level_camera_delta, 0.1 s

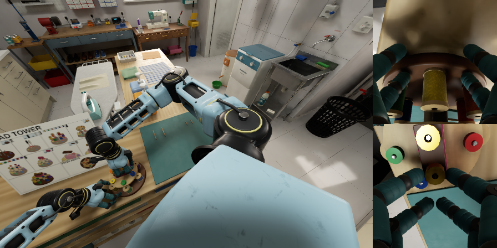R -264 551 207, 1 100 0, -25 0 97, 21, tips 19 -18 130, 19 19 131, -19 9 128, -19 -9 128. L -353 657 123, 21 94 28, -81 0 59, 60, tips 19 38 131, 19 -38 131, -19 -38 131, -19 40 131. Base. Head -60 50. Camera 684, 0 77 64, 100 0 0

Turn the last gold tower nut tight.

R493501510500428500498t500500500i500500500m500507502r500493502 L500507500499500501501t500500500i500500500m500495501r500506501 E500500
